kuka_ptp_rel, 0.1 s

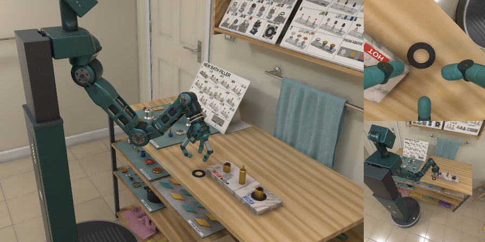R joints 39 33 105 -25 -104 -154, 418 -329 87, 0 0 -100, -20 98 0, 52, tips 0 -38 148, 28 16 141, -28 16 142. Torso joints 558. Base. Camera -353 -1487 899, 46 78 -42, 86 -51 1

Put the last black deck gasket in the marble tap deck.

PTP_REL {A1 0.03, A2 0.09, A3 -0.78, A4 -0.42, A5 0.31, A6 0.86}
GRIP(37.1)
SET_thumb({thumb_x 0.0, thumb_y -1.0, thumb_z -0.3})
SET_index({index_x 1.8, index_y 1.1, index_z 0.4})
SET_middle({middle_x -1.6, middle_y 1.0, middle_z -0.3})
